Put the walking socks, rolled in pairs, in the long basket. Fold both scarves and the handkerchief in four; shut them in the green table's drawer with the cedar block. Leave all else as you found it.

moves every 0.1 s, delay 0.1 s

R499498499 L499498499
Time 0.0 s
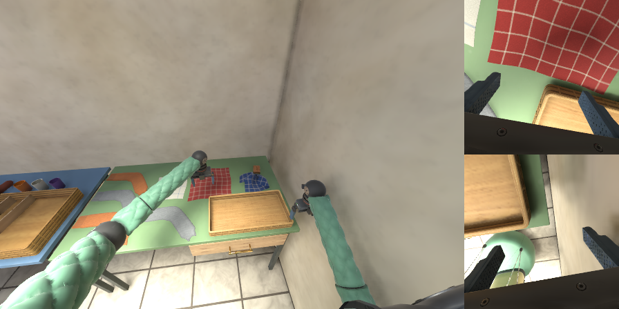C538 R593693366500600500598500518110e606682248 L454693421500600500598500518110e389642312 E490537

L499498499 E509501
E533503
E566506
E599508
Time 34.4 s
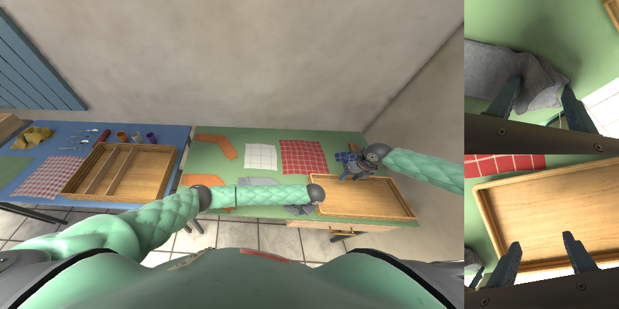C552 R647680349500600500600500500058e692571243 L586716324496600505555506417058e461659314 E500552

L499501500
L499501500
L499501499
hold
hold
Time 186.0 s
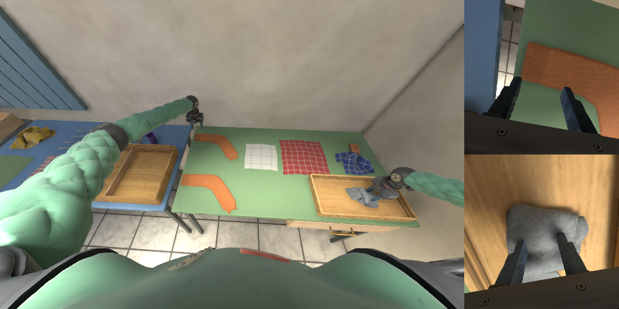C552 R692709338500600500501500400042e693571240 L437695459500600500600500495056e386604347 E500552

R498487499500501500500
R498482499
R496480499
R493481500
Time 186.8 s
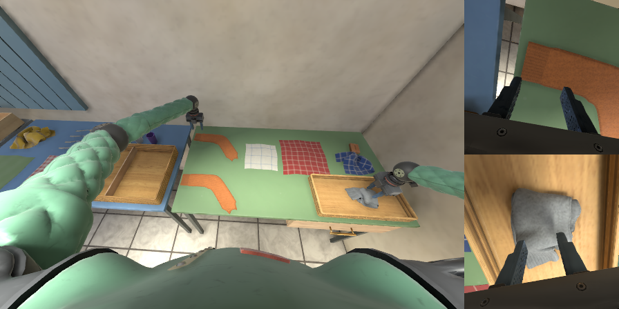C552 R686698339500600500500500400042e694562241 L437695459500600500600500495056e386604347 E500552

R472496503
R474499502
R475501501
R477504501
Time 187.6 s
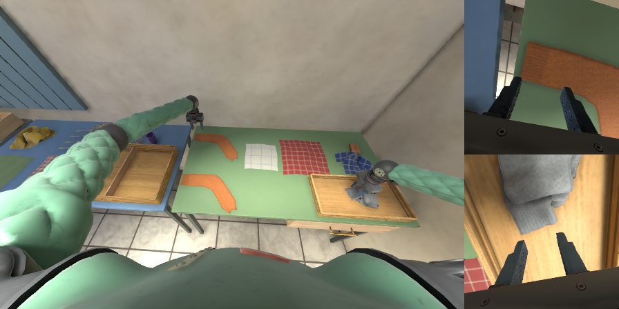C552 R667701342500600500500500400042e693573241 L437695459500600500600500495056e386604347 E500552

hold
hold
hold
R501501499500499500500
R502504499
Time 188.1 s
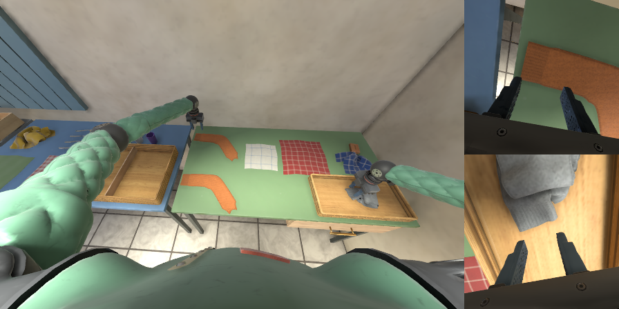C552 R666701342500600500500500400042e693573241 L437695459500600500600500495056e386604347 E500552

R503508499500498500500
R505510500500497500500
R507512500500497500500
R507513500500497500500
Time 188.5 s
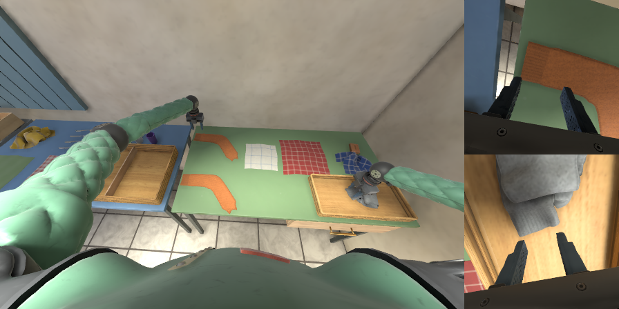C552 R668706342500600499503499400042e692578240 L437695459500600500600500495056e386604347 E500552

R506514500501496500500
R505511500501497500500
R504508500500498500500
R503505499
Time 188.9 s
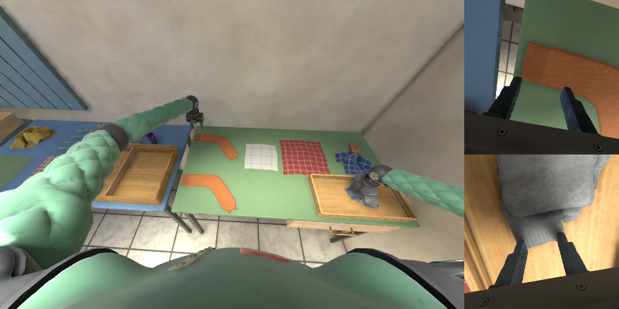C552 R670711343499600500508500400042e691583240 L437695459500600500600500495056e386604347 E500552

R501502499500499499500
hold
hold
hold
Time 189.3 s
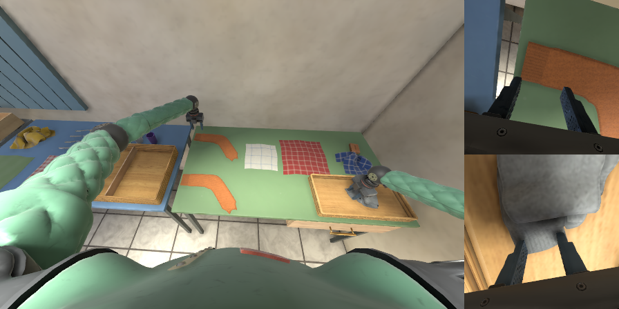C552 R671713343500600499509499400042e691585240 L437695459500600500600500495056e386604347 E500552

hold
R500499499
R500500499
R499500499
R499500499
R499500498
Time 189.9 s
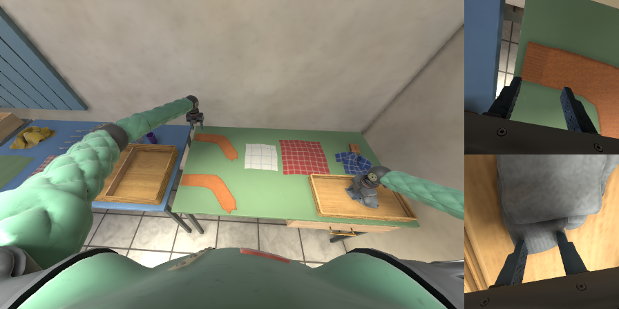C552 R671714343500600499509499400042e690586240 L437695459500600500600500495056e386604347 E500552

R499500498
R499500499
R500500499
R500500499
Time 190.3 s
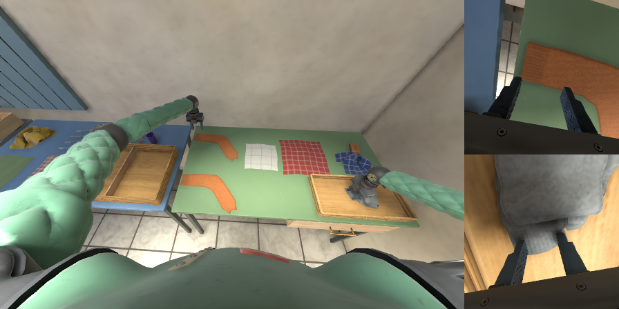C552 R671715343500600499509500400042e690586240 L437695459500600500600500495056e386604347 E500552

R499500499
hold
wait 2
R499500498500500500490
R499500498500500500490
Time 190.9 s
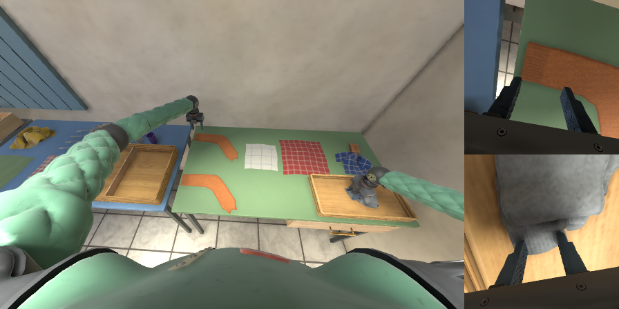C552 R672715343500600500509500400042e690587240 L437695459500600500600500495056e386604348 E500552

R499500498500500500490
hold
R500500498500500500493
hold
hold
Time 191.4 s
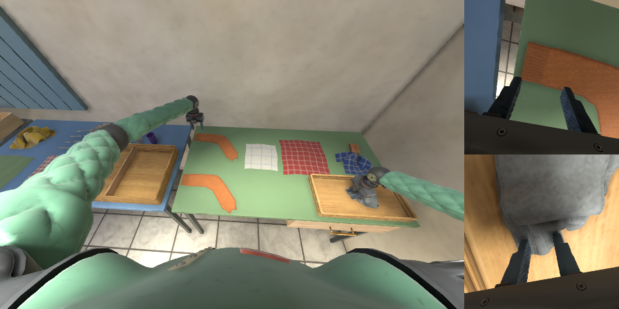C552 R672715343500600500509500400032e690586240 L437695459500600500600500495056e386604348 E500552

R499500499
R499500499500500500490
R499500498500500500490
hold
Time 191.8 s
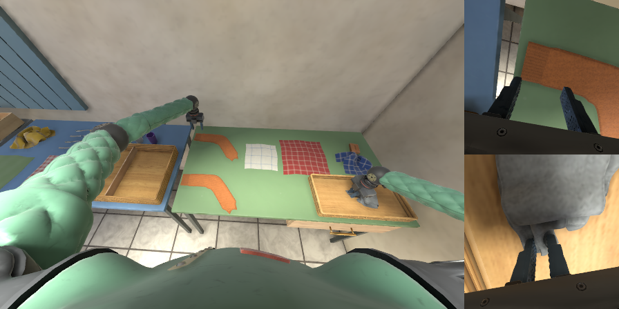C552 R672715343499600500509500400015e690586240 L437695459500600500600500495056e386604348 E500552

hold
R499499498500500500494
hold
R499500499500500500497
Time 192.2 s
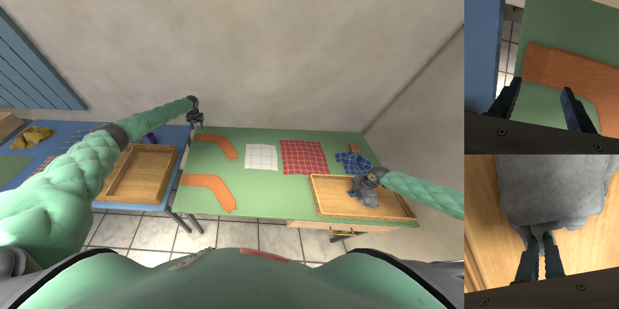C552 R672715343499600500509500400009e690586240 L437695459500600500600500495056e386604348 E500552

hold
hold
hold
hold
hold
R499500498
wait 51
R499497498
R500493498
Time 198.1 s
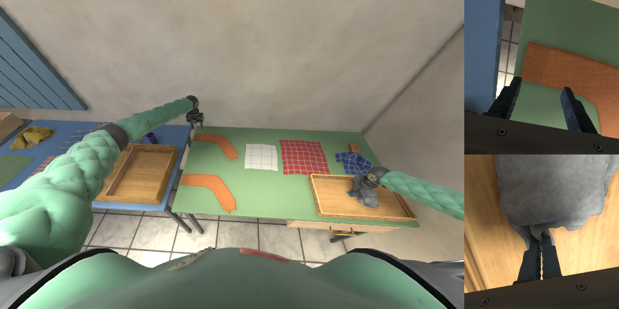C552 R672715343499600500509500400005e690586240 L437695459500600500600500495056e386604348 E500552

R501489499
R501486499
R503485498
R504484498
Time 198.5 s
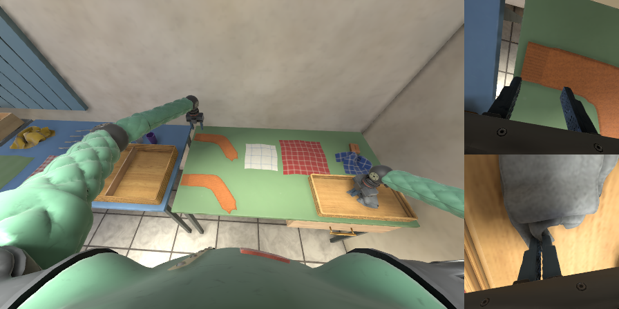C552 R672711343499600499509500400004e691581240 L437695459500600500600500495056e386604347 E500552

R505485498
R507485498
R509486498
R511486498
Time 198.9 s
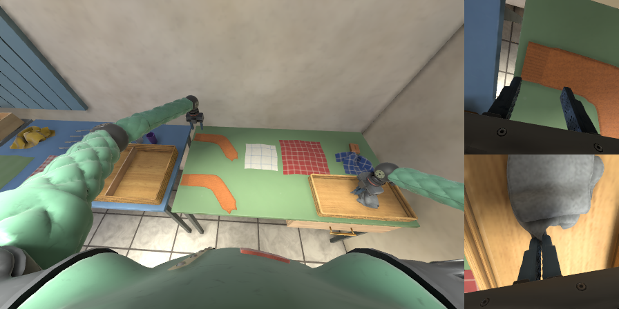C552 R675705342499600500509500400004e693574241 L437695459500600500600500495056e386604347 E500552

R513487498
R512490498
R513492498501501499500
R513495497501502499500
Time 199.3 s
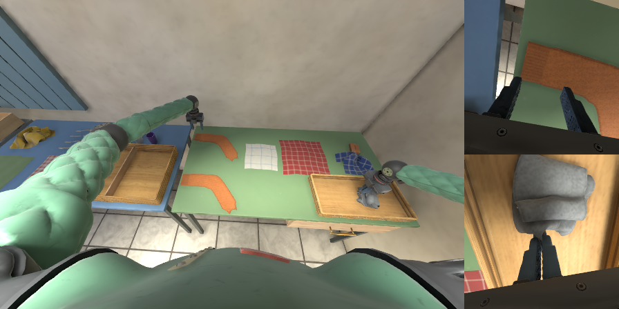C552 R680701342499600500509500400004e694569241 L437695459500600500600500495056e386604347 E500552

R513497496500503500500
R514499496500504500500
R513500497500504499500
R511501497500504499500
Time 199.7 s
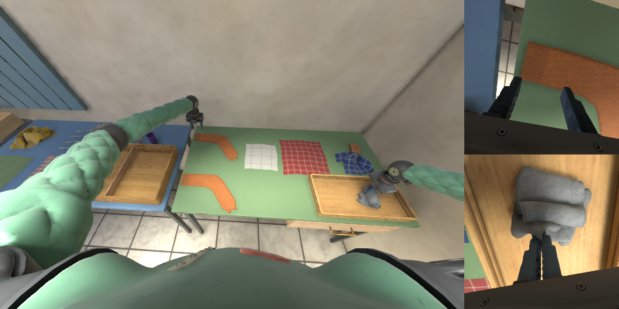C552 R687701341500600500504500400004e694567241 L437695459500600500600500495056e386604347 E500552

R509501497
R507500497500502500500
hold
R500498498
